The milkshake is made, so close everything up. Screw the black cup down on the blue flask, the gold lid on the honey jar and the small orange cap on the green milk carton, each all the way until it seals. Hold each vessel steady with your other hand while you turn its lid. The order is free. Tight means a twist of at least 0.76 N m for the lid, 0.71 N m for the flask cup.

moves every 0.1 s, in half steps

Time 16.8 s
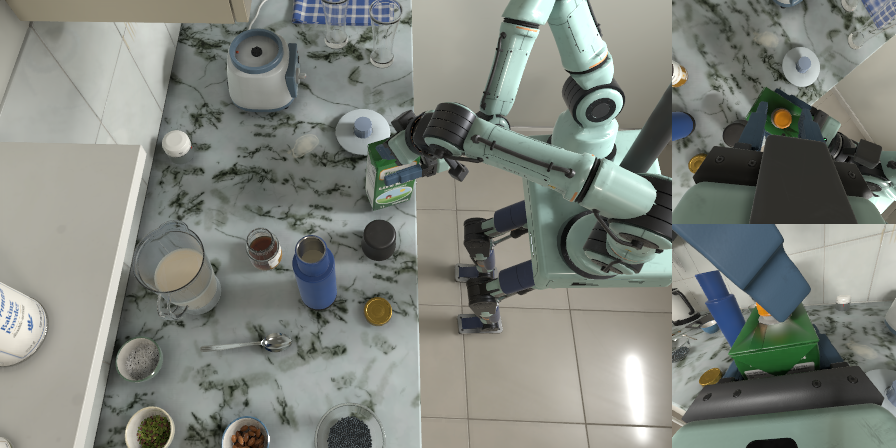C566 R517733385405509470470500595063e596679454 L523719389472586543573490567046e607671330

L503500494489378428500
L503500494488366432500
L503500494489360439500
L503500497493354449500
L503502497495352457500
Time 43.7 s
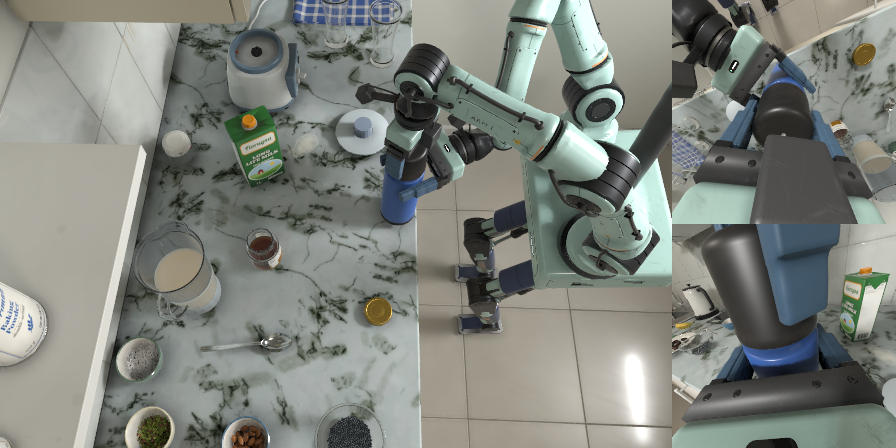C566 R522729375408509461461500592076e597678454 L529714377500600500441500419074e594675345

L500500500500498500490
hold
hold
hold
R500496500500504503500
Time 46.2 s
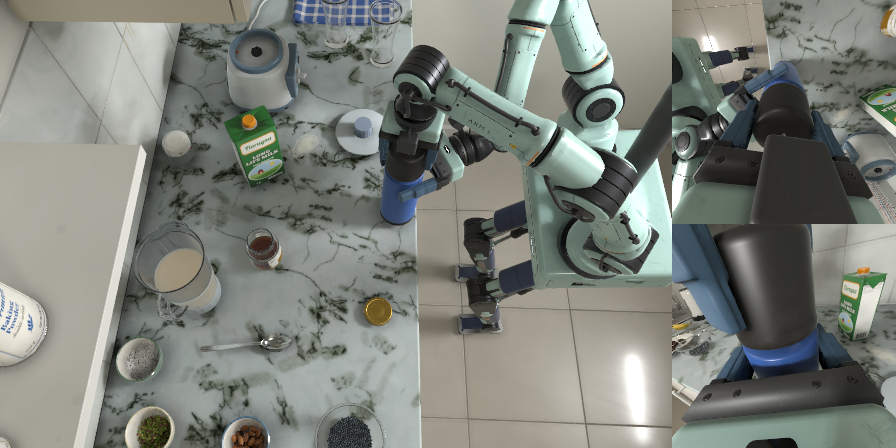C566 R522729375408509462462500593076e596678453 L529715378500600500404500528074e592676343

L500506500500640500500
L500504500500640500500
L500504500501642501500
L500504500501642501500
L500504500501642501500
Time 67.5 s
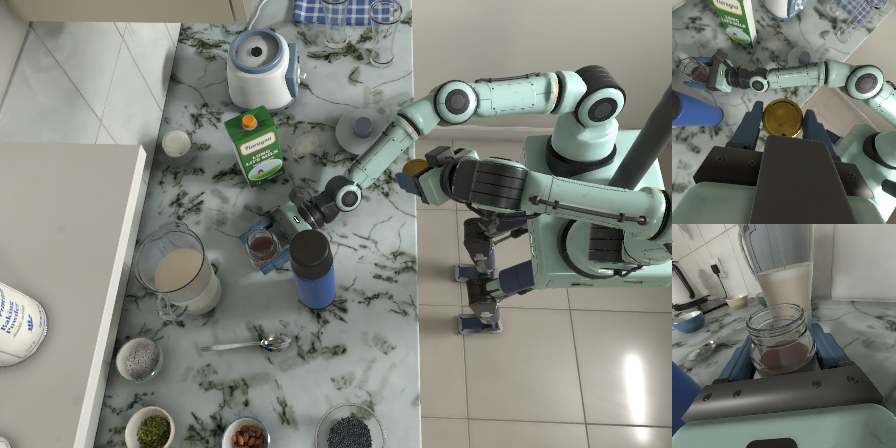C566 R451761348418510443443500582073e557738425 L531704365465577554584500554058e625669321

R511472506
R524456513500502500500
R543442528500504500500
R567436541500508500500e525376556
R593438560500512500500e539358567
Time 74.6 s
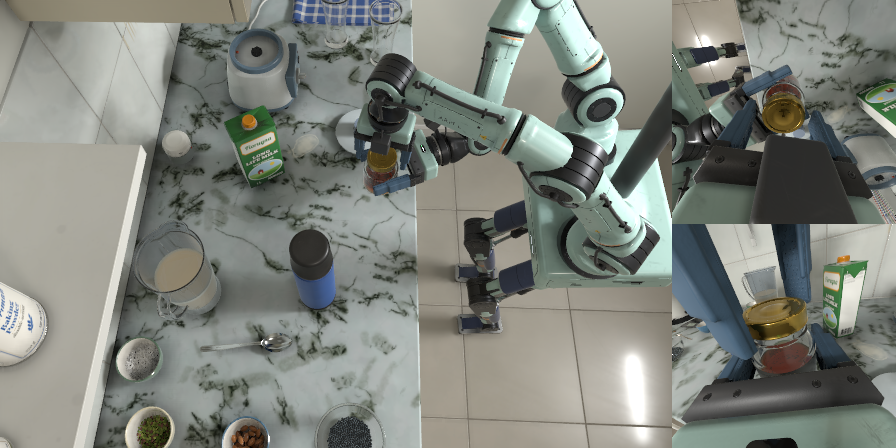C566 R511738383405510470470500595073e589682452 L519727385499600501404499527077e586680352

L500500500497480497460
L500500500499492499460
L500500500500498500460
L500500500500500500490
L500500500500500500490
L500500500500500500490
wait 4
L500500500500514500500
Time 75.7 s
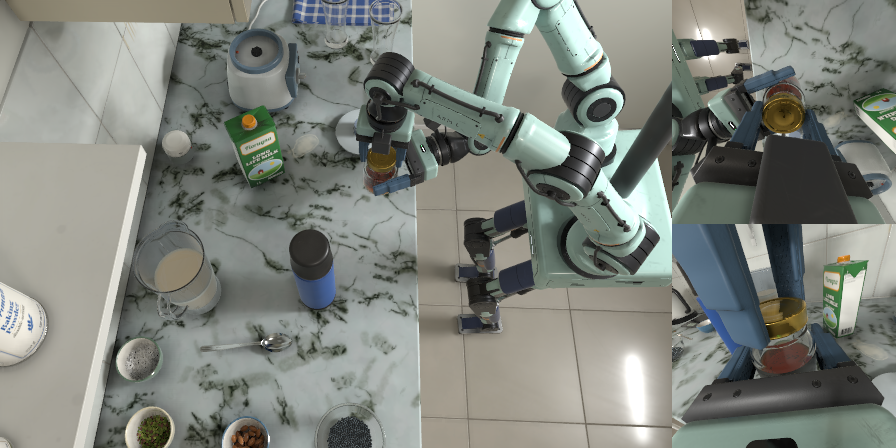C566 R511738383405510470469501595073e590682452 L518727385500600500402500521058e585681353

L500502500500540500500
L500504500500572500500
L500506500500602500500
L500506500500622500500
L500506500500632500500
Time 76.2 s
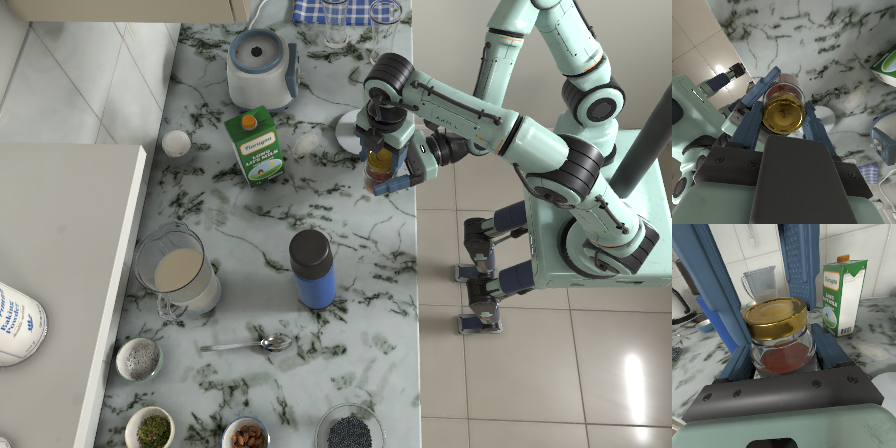C566 R511738383405510470470501595073e589682452 L519727385500600500426500567058e584681352

L500504500500636500500
L500504500500638500500
L500502500500638500500
L500502500500640500500
L500502500500638500500
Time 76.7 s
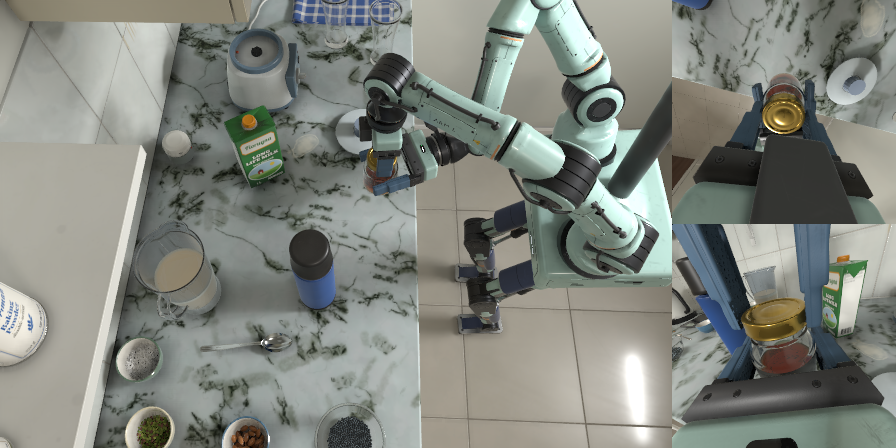C566 R511738383405510470470500595073e589682452 L519727385500600500495500600058e583682350

L499502501500640500500
L499504501500638500500
L500502503500640500500
L500502503501638501500
L500502503503640500500
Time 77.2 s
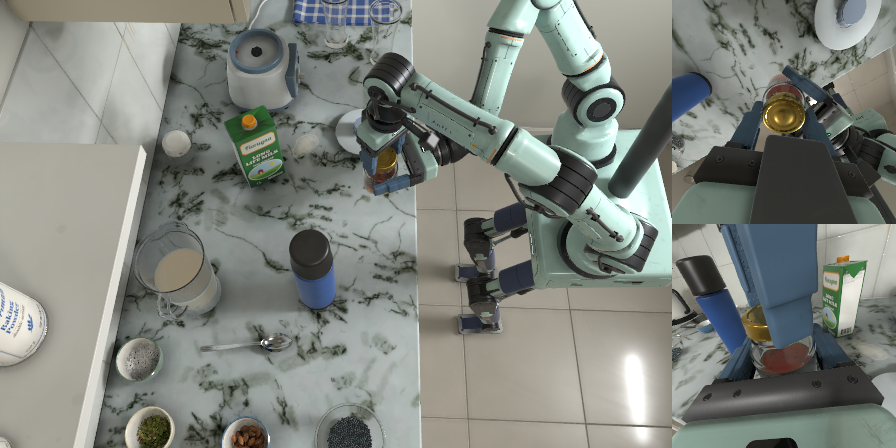C566 R511738383405510470470500595073e589682452 L519727385500600499580500560058e582683348

L500502503501640499500
L500502503501640499500
L500502503500638500500
L500502503503638500500
L501504501503638500500
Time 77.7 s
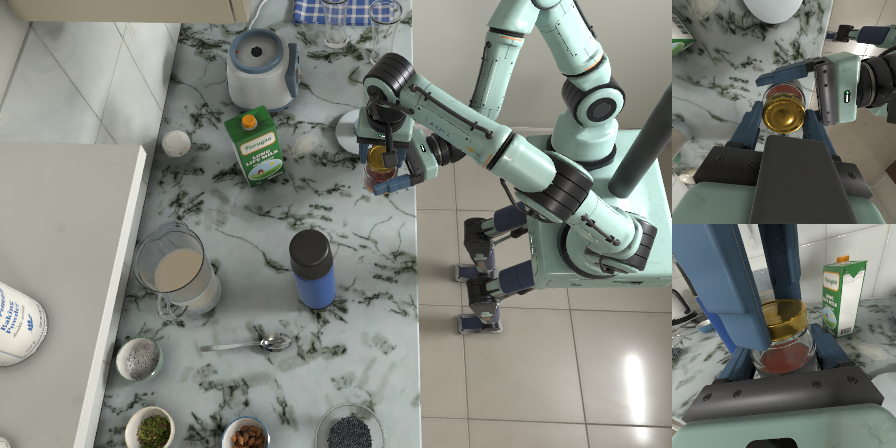C566 R511738383405510470470500595073e589682452 L518727385500600499597500477058e580684346

L500504503501640499500
L500502503501636499500
L500502503501628499500
L501502501501616499500
L503504503501602499500
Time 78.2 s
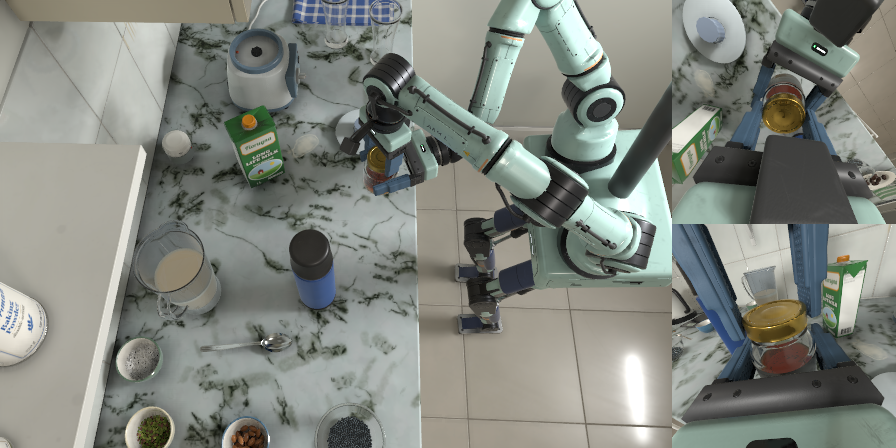C566 R511738383405510470470500595073e590682452 L518728385500600499549499413058e579686345

L503504503501588499500
L501504501501576499500
L501504501501564499500
L501504501501554499500
L501504501500546500500
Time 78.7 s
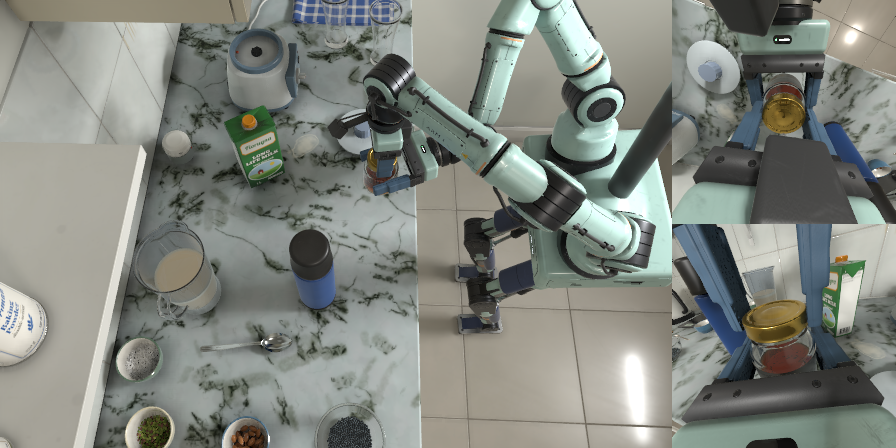C566 R511738383405510471471500596073e589682452 L518728385500600500510500400058e578686343

L501504501500540500500
L501504501500530500500
hold
hold
hold
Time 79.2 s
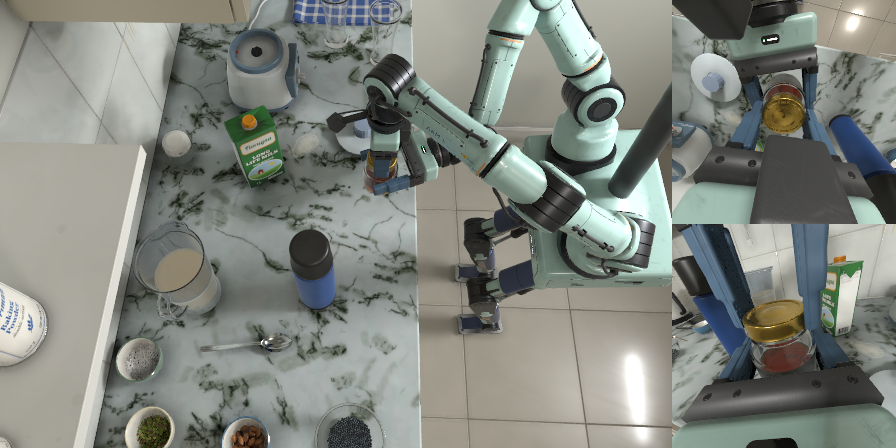C566 R511738383404510473472500596072e589682451 L518728385499600499494499400058e578687343

hold
L504504502501516499500
L504504502501524499500
hold
hold
hold
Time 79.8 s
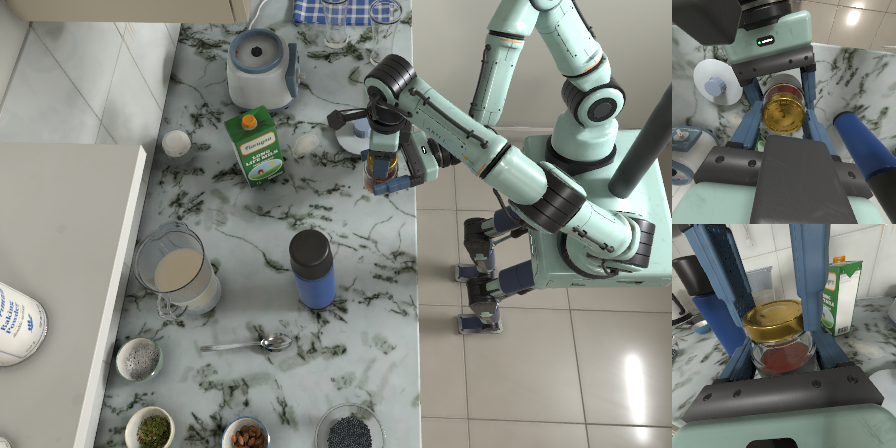C566 R512738383404510473473500596072e589682451 L518728385499600500488500401058e578687343

L501504501
hold
L503504503500506497500
hold
hold
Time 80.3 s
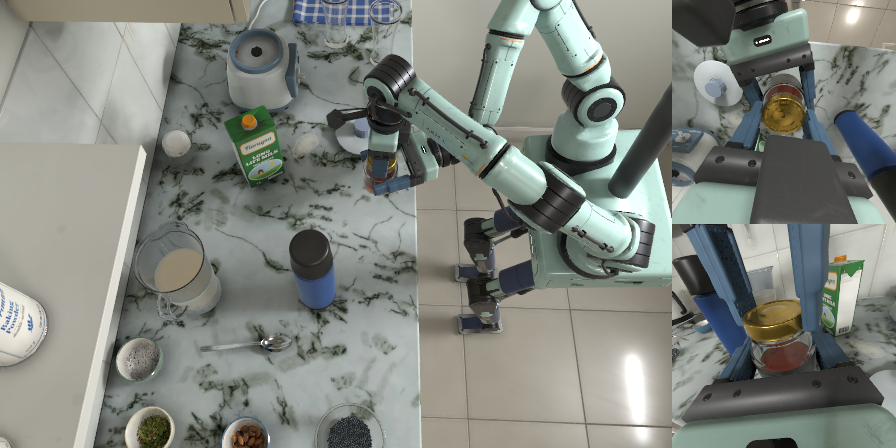C566 R512738383405510472472500596072e589682451 L518728385499600500486500401058e578687343

L504504502501516499500
L504504502501524499500
L504504502500526497500
hold
hold
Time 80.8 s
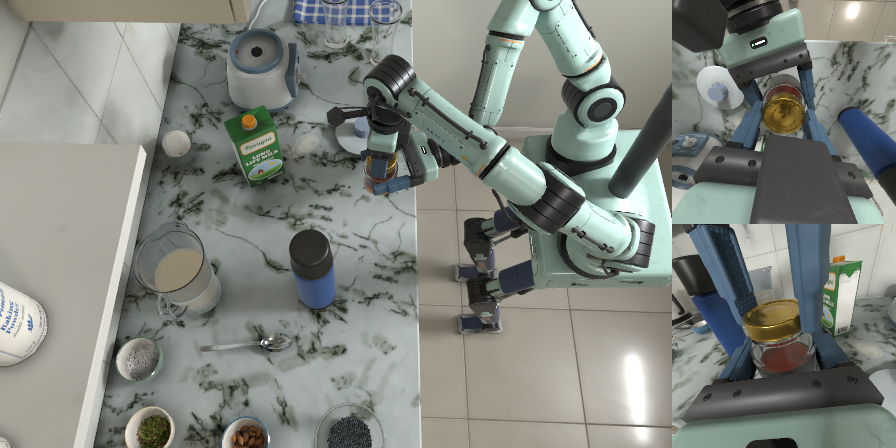C566 R511738383404510473473500596072e589682451 L518728385500600500479500402058e578687343

hold
L501504501500510500500
hold
hold
L501504501500508500528
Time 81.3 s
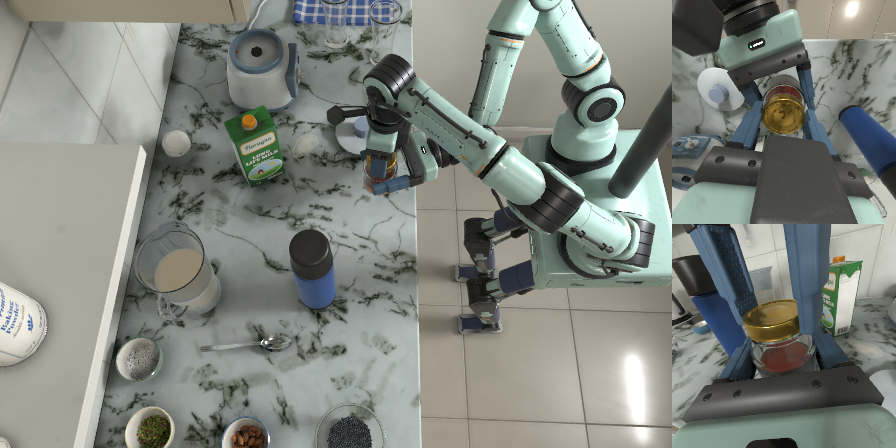C566 R511738383404510473473500596072e589682451 L518728385500600500477500403061e578687343

hold
hold
hold
L501498499500500500500
L501494499500490500500
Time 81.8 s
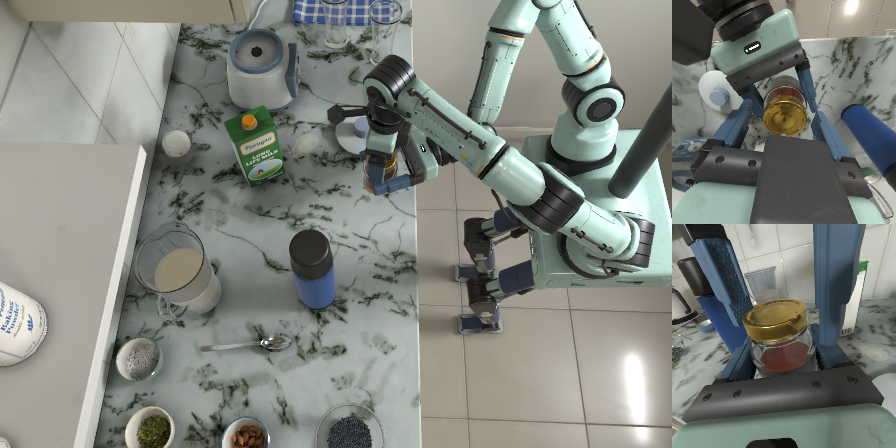C566 R511737383405510470469500595072e590682452 L518728385500600500474500403086e578687343

L501486499500480500500
L500476500500460500500
R499500499 L500466497501442501508
R492502494500498500500 L502458487504416504500
R476504487500496500500 L503450477505396509500
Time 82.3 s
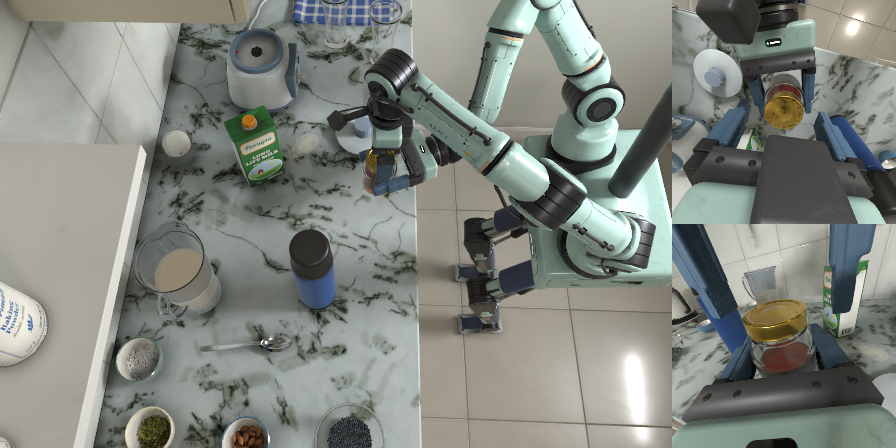C566 R511738382405510469469500595072e589682452 L519723384499600500506500400094e578686344

R451510472500492500500 L504452463510382513500
R423516457501488499500 L504458452512376516500
R394526441501484499500e434554471 L506466439518372522500
R372530429501482499500 L507470429523370525500
R355536417501478499500 L509474422528368526500
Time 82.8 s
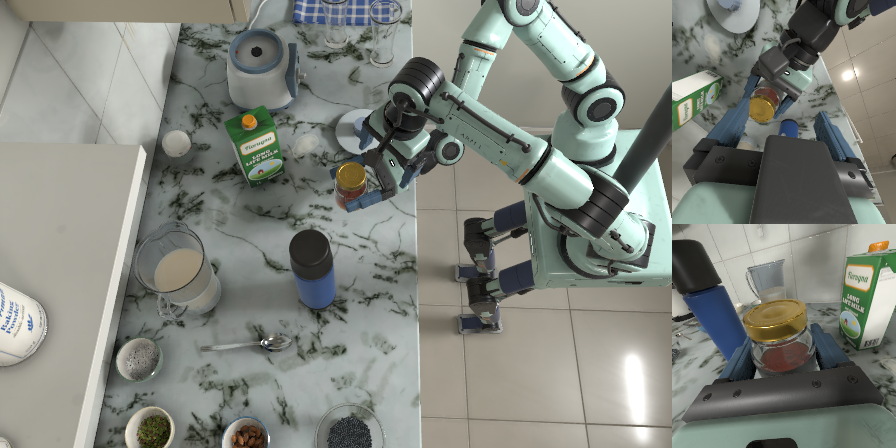C566 R494742373408510462461500592072e580690449 L519716375485599504575514435094e589679337

R345538410500476500500 L511474418533368526500
R342540410500476500500 L509476420538372525500
R347540411500478500500 L509476422542376524500
R358544417501480501500 L509476422549378522500
R372548423501482501500 L509476420553378521500
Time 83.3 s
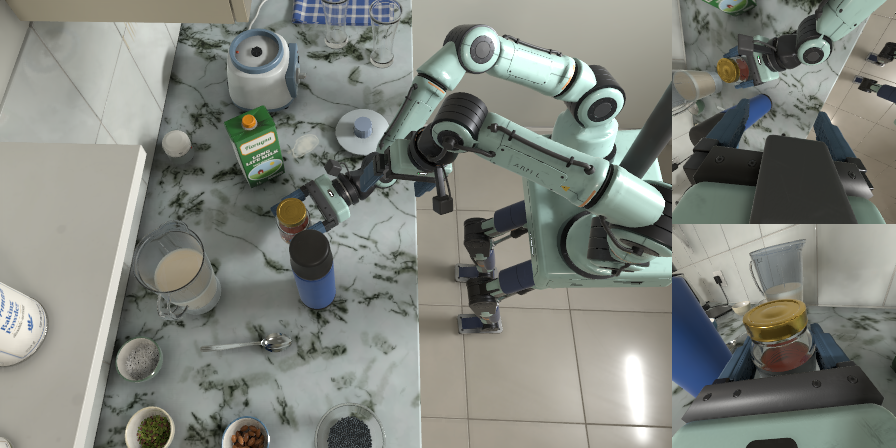C566 R468748358414511450449500586072e564711438 L521712361466594507594534507094e608671327

R394552435501486501500 L510474421559380521500
R415554448500490500500 L510474421563386520500
R443548466 L510474424567390519500
R465538481 L510474424569394517500
R483524494 L510476432565406516500
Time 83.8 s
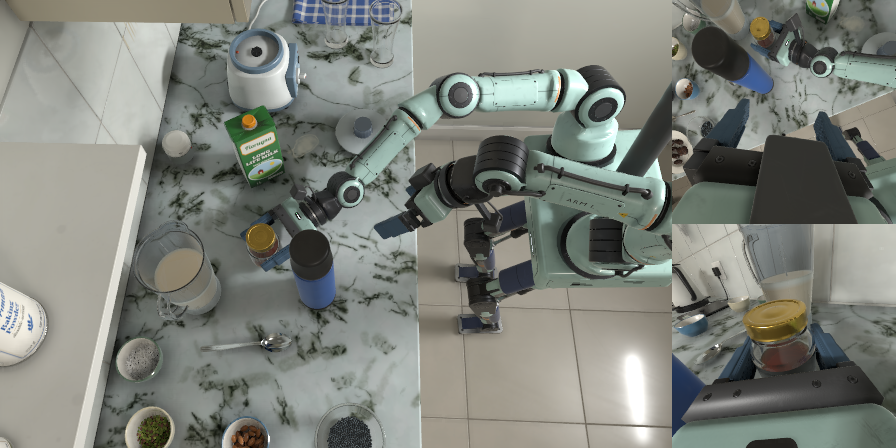C566 R452758348418511444444500583072e558733426 L522707346446583511551522583094e625669322

L509480442556422513500
L507486458544442511500
L504490469532458508500
L502494482
hold
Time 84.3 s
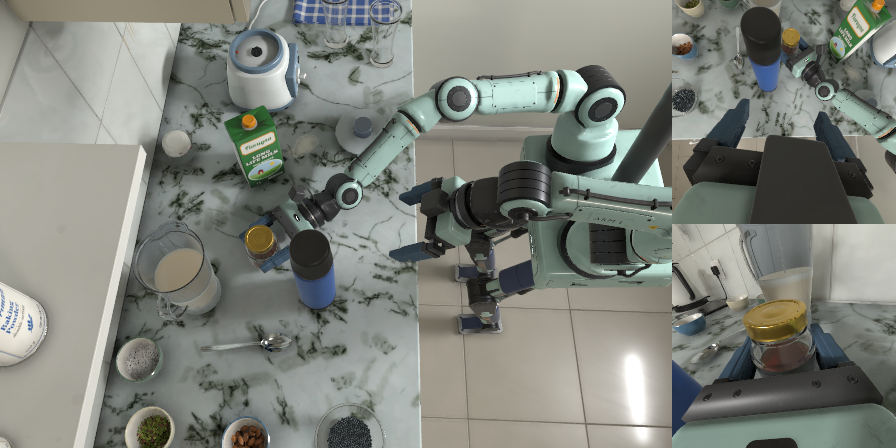C566 R451759348418511444444500583072e557735426 L523705338437577512519501598094e634668322

hold
hold
hold
R499502499
R499506499 L501500501500500500500
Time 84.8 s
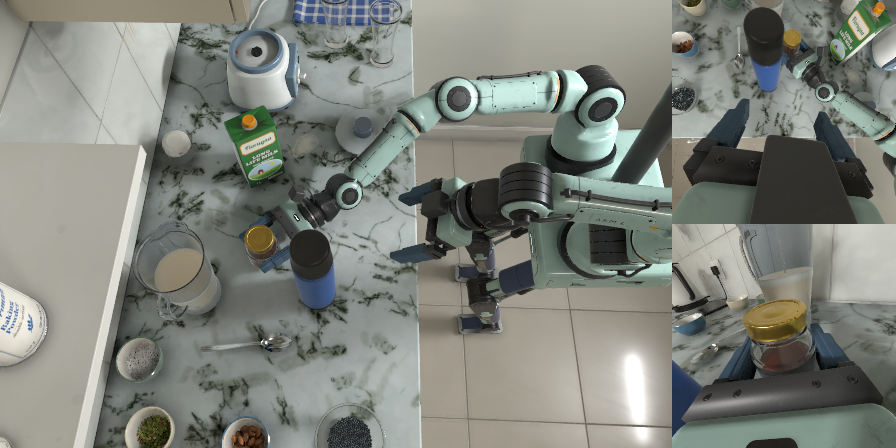C566 R451759348418511444444500583072e557735426 L523705338437577512518500598094e634668322

R499510499
R500512500
hold
R500506500500500500522
R500502500
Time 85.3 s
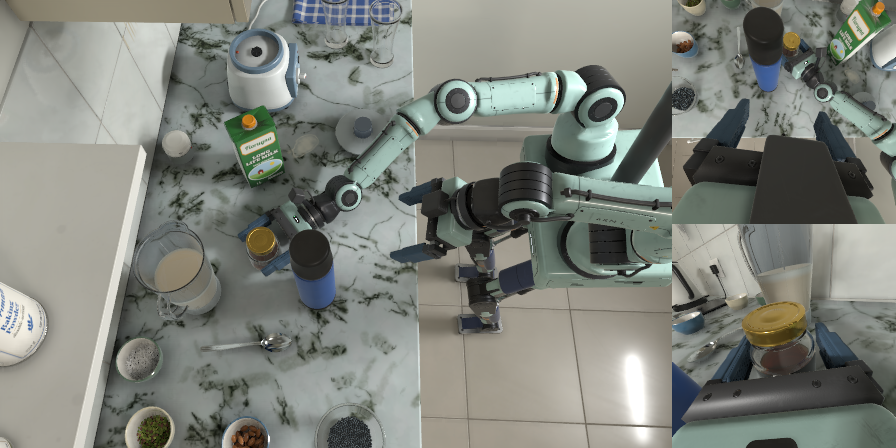C566 R451761348418510444444500583084e557737425 L523705338437577512518500598094e634668322

hold
hold
hold
hold
R501500501
R508498506
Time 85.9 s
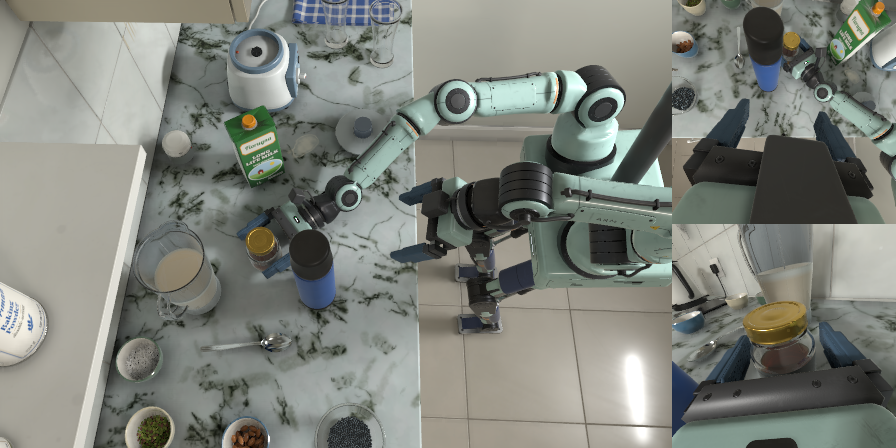C566 R451761348418511444444500583094e557737425 L523705338437577512518500598094e634668322

R518494513
R538488525e503446547
R558484538e508426567
R581474556501500499500e519400584
R596468569504500496500e533384593
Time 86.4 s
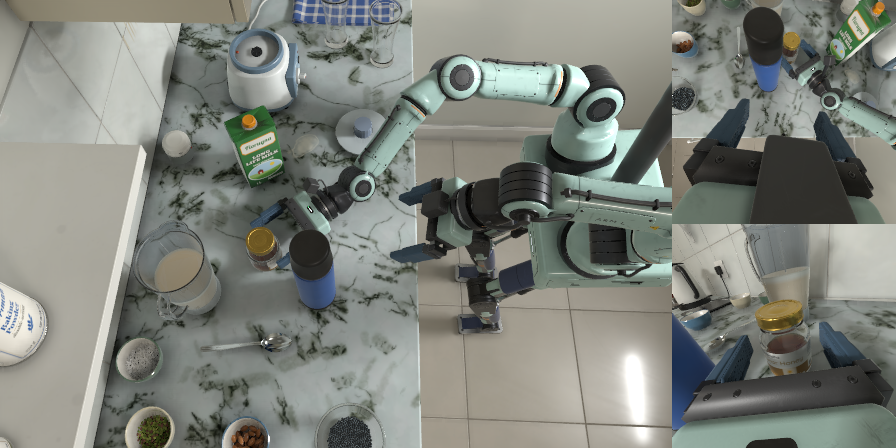C566 R458759353418510444444500583094e558728434 L523705338437577512518500598094e634668322

R601458572510500488500e550368582
R597450570515500481500e566358564
R583448559519500474500e574360537
R567448547519500471500e576372513
R549456534518500475500e565398496
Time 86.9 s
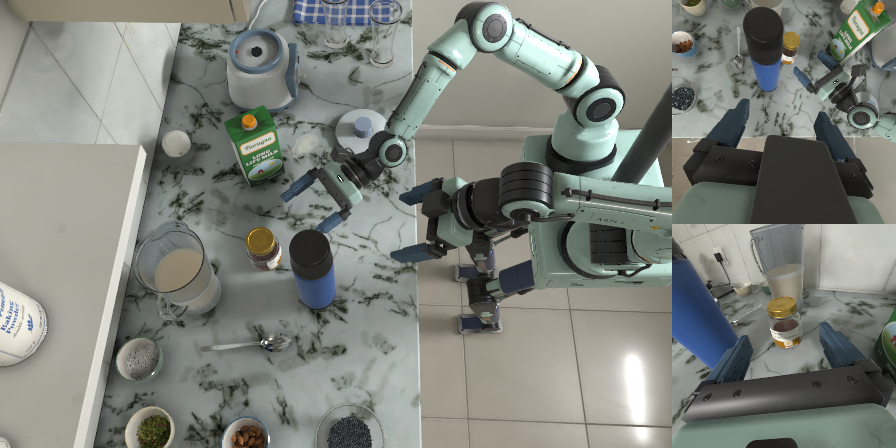C566 R476749365420526446444499583094e569703445 L523705338437577512518500598094e634668322

R532466522513500479500e553424489 L499500499
R520478512e533454488
Re517476492
R503494503
hold
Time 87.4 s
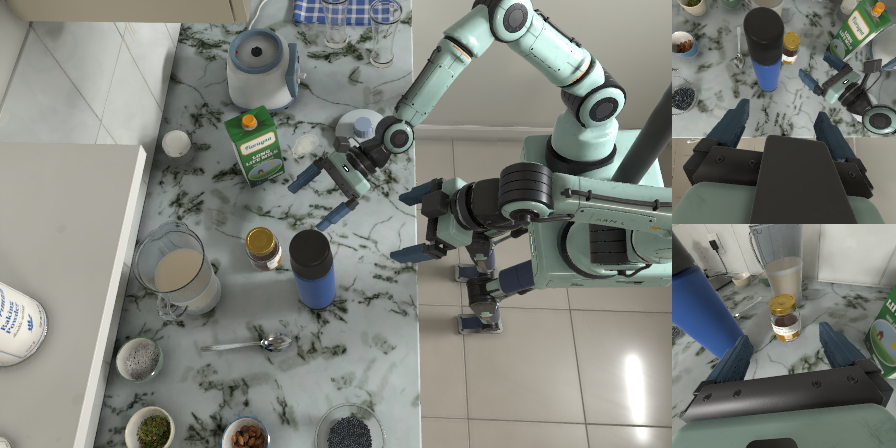C566 R479746367422534447444500583094e575694444 L523705338437577512518500598094e634668322

hold
hold
R507498493499500501500 L489498497
R515498483496498504500 L475496494
R532494461493496510500 L452494487500502500500
R548494440490496515500 L428490480500504500500
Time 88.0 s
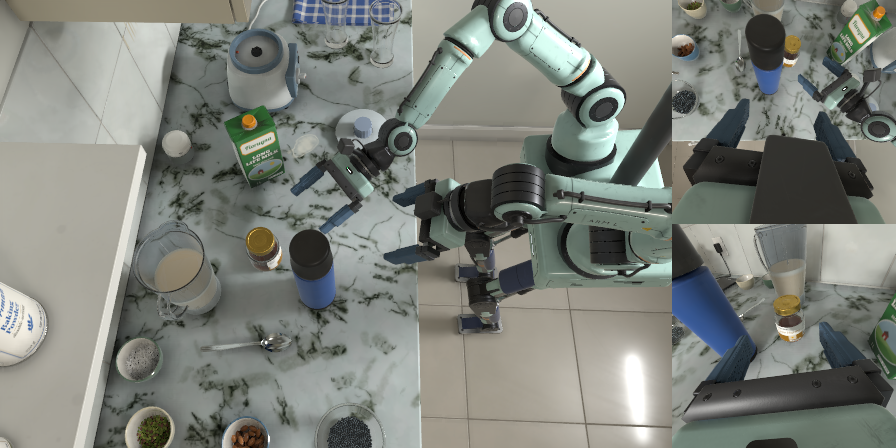C566 R482745365422531446443500582094e575694444 L519704337437577512519500598094e631668322

R567490417485494519500 L399488472500506500500
R582488403482494522500e488512473 L378484464500508500500
R583488402481492524500e487514466 L375484464500508500500
R579488409484494524500e485514461 L386486467
R561490428487494518500e487514466 L413490475500506503500
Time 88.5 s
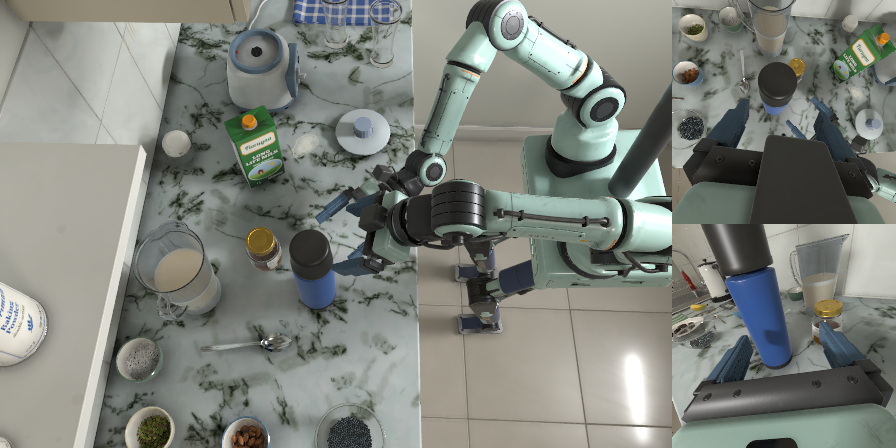C566 R496743348421514440440500580094e573696440 L499701331438577515523500597094e610672322

R545492449490496512500e489512474 L437492483
R526496470e493508484 L462496489
hold
L492498497500500500500
hold
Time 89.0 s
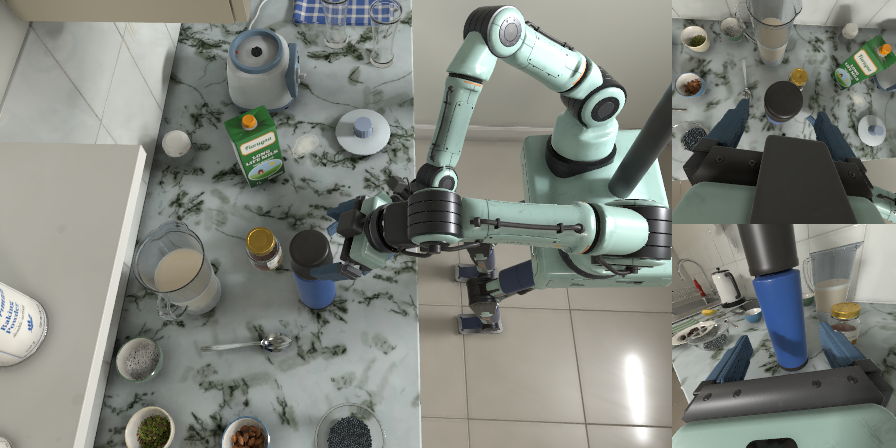C566 R500742342421509439439500579094e572697437 L492701330438577516524500597094e601675323

hold
hold
R492502494 L494510503
R482504487 L490520504
R463508472 L479540507
R444512459 L469556508
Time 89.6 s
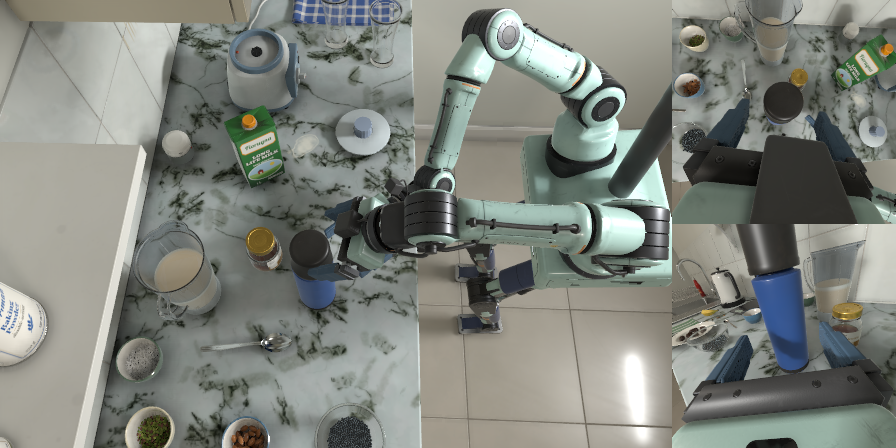C566 R498743341421509439439500579094e571699435 L491702330438577516524500597094e600676323

R432514446 L462568512
R424514440 L459572512
R427512440 L460564510
R433510447 L464554509
R447506459 L472540508
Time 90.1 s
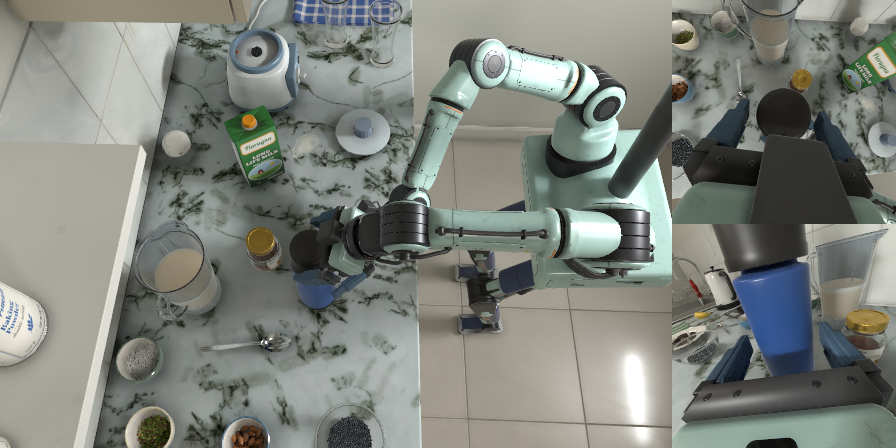C566 R485745331421509439439500579094e566709425 L484715332438577516524500597094e595679323

R461504471 L480528505
L487516504
R489500491
hold
hold
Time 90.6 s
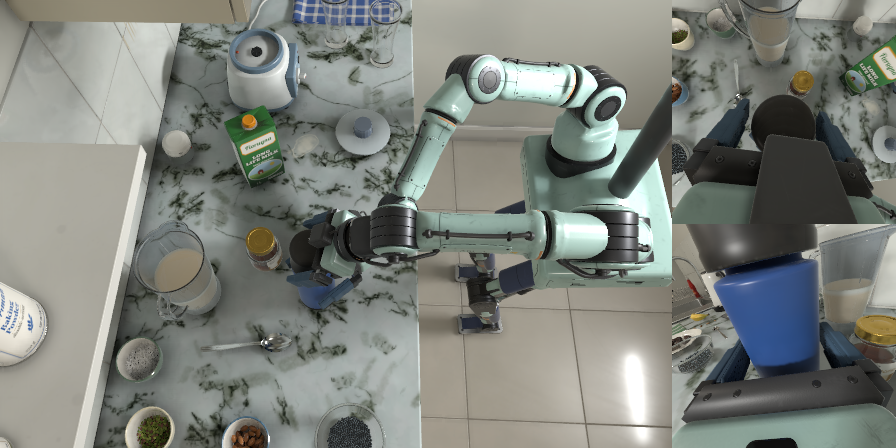C566 R480746327421509439439500579094e564713421 L481718333438577516524500597094e592680323

hold
R500500500501500501460 L500500500500500500460
R500500500501500501460 L500500500500500500460
R500500500500500500460 L500500500500500500460
R500500500500500500490 L501500501500500500490
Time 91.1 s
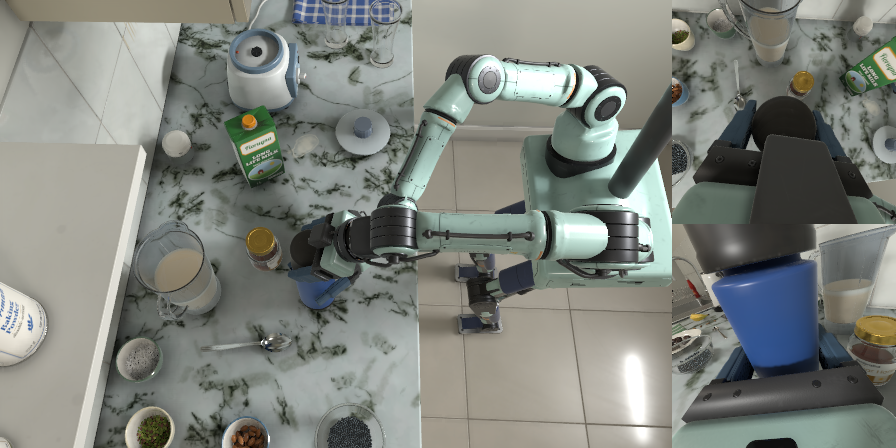C566 R480746327421509439439500579077e564713421 L481718333438577516524500597076e592680323

R500500500500500500490 L501500501500500500490
R500500500500500500490 L501500501500500500490
hold
hold
hold
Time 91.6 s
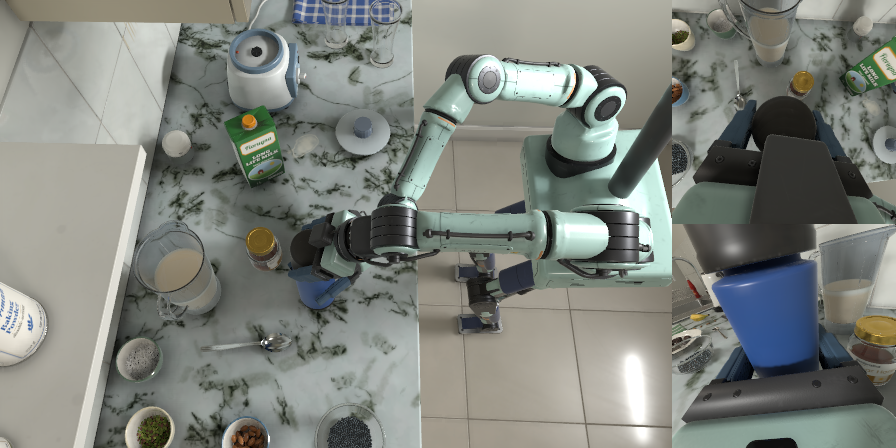C566 R480746327421509439439500579077e564713421 L481718333437576516524500597076e593680323

hold
L501500501500506500500
L500500503500512500500
L500500503500518500500
L501500504500522500500
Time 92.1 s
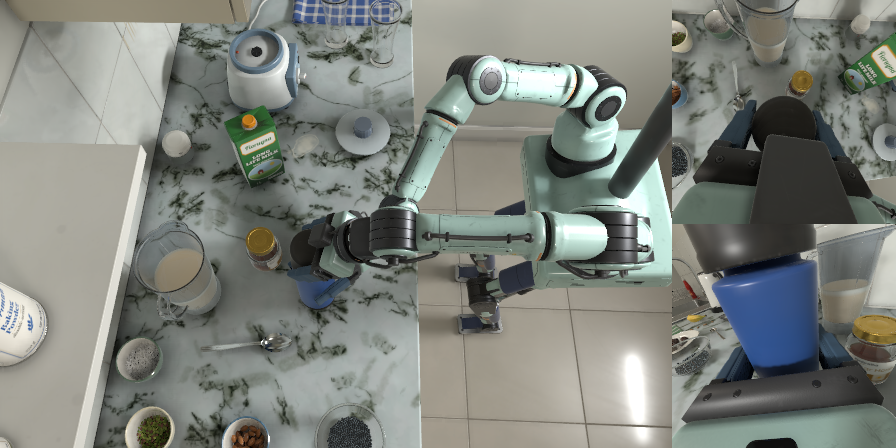C566 R480746327420509441441500581077e565712420 L481718333438577518527500596075e592680323

L501500504500522500500
L503500503500522500500
L503500503500518500500
hold
hold
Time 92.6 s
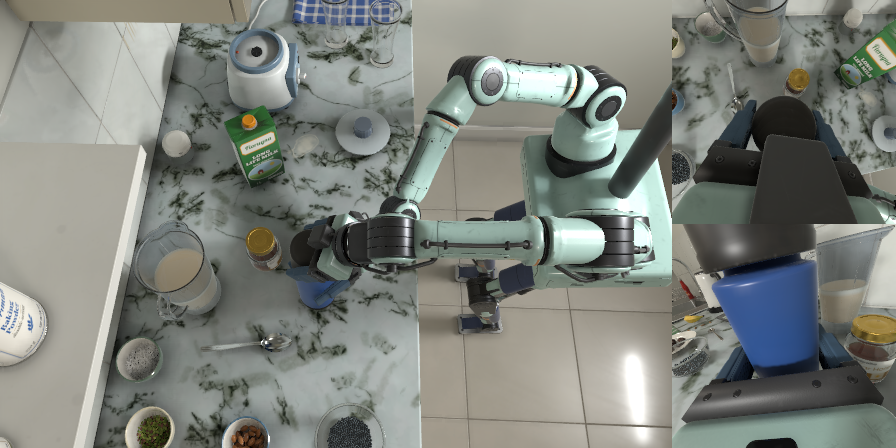C566 R480746327419509442442500581077e565712419 L481718333440577522533500594075e591681322

hold
hold
L500500503500510500519
hold
hold
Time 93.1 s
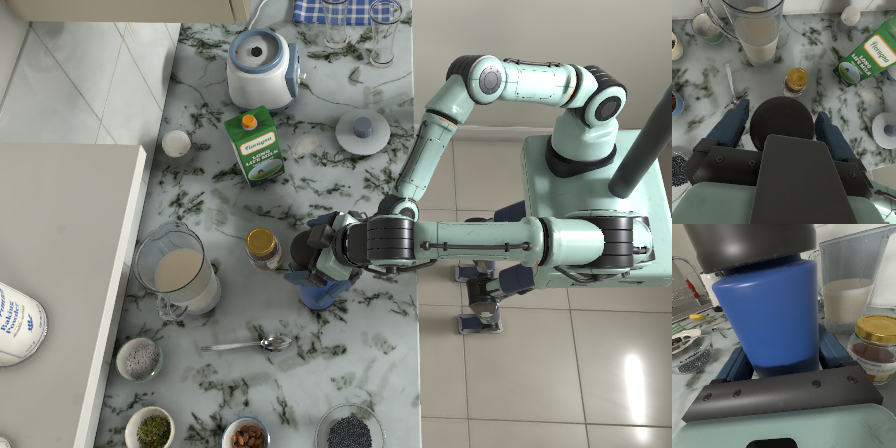C566 R480746327421509439439500579077e565712421 L481718333440577523536500593094e591681322

hold
hold
hold
R500500500500500503517 L501498499
L504494499
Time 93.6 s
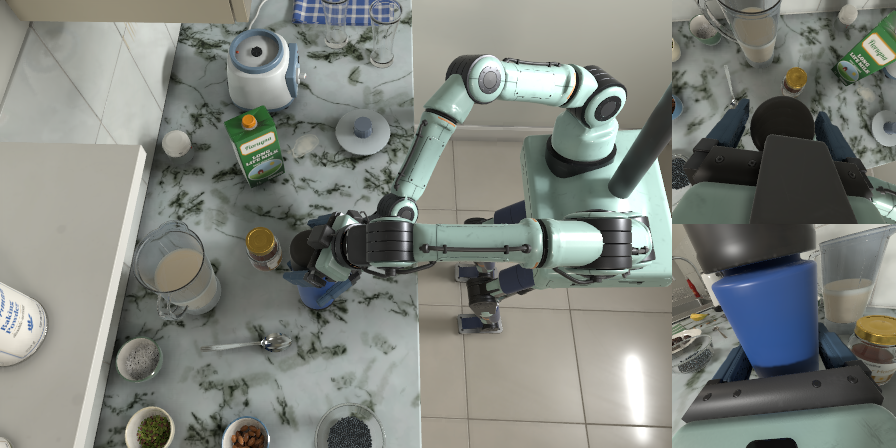C566 R480746327421509439439500579094e564713421 L481718333441577524538500593094e591682322

L510486496
R500500500500500500500 L521474491
R501500501 L536458485
R507500504 L551442479
R517498512 L567428475
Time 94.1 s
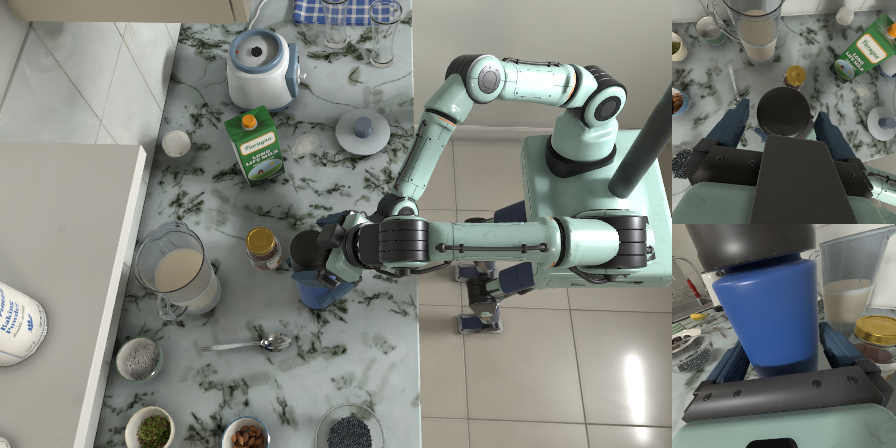C566 R480746327421509439439500579094e564713421 L487712331441577524538500593094e594679321

R533496526 L580422471
R550494541 L587420467
R571490557503502497500e527436554 L586424468
R587484569504502493500e541418560 L579432469
R596480577509504489500e559402559 L563448476
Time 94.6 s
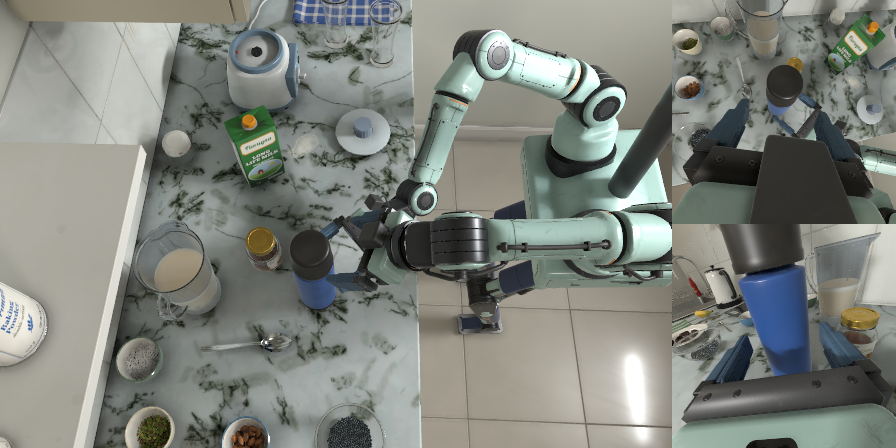C566 R491744336421511439439500579094e567705429 L502698325440576524538500593094e607674320

R598478580513506482500e574396557 L544464483
R591476576516508479500 L527480491
R582474566518510475500
R564478553515508478500
R546484537513508482500
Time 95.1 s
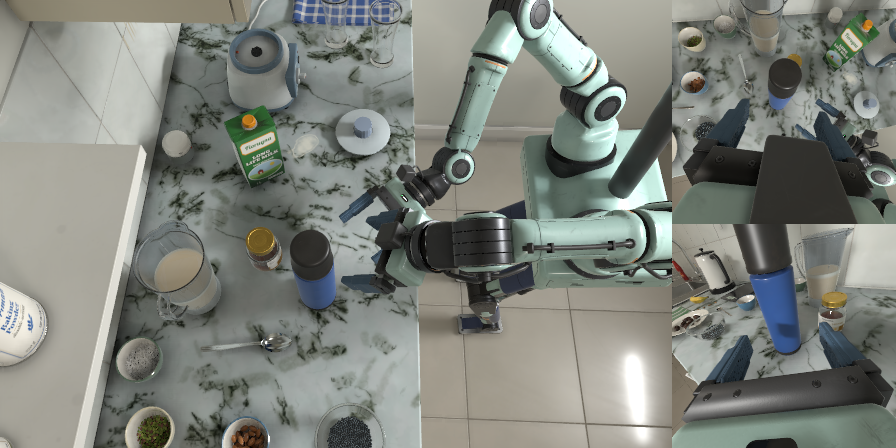C566 R507739348421526445443500582094e581687438 L506694324441577524538500593094e612672320

R528490523
R515496510504502493500
hold
hold
hold
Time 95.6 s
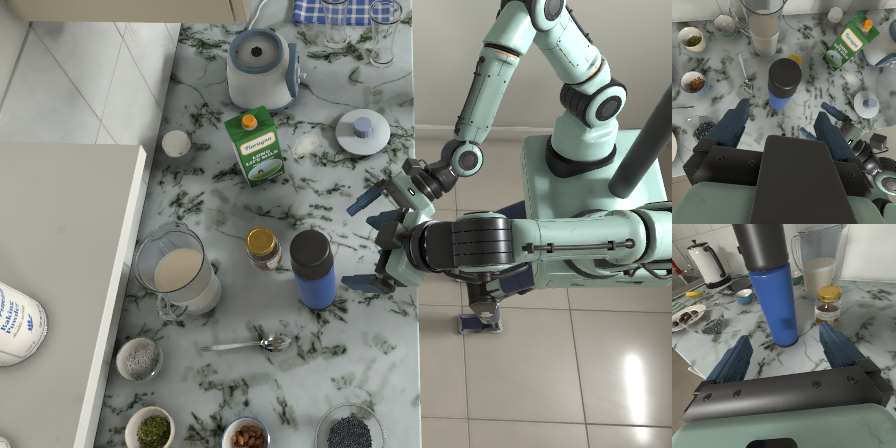C566 R509739350421531447444500583094e586683439 L506694324441577524538500593094e612672320

hold
hold
hold
hold
hold
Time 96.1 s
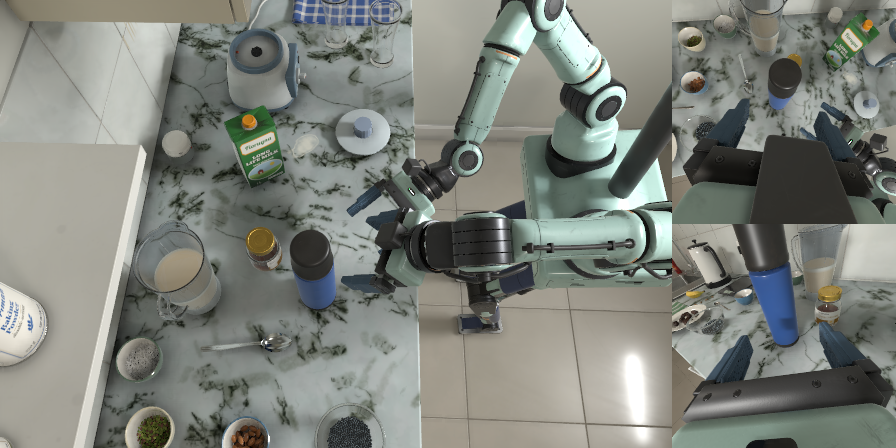C566 R509739350421531447444500583094e586683439 L506694324441577525538500593094e612672320

hold
